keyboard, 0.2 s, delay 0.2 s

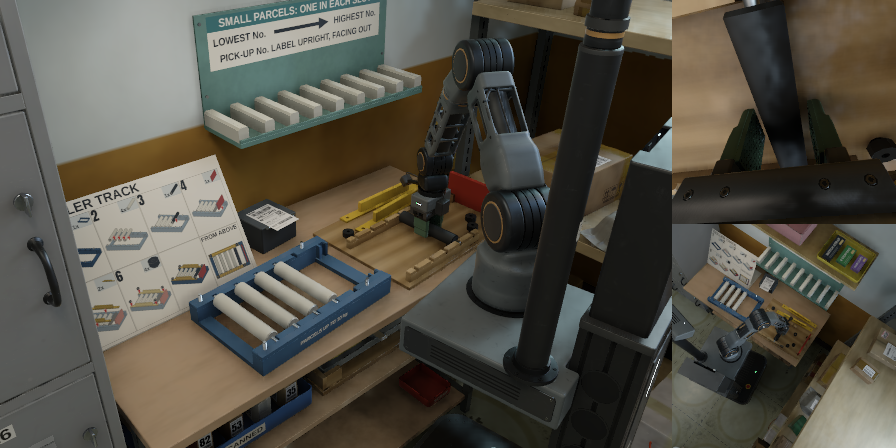R 241 817 1365, 0 100 0, 72 0 70, 45. Base. Camera 852, 0 51 86, 100 -1 0

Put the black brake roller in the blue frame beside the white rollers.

> x45
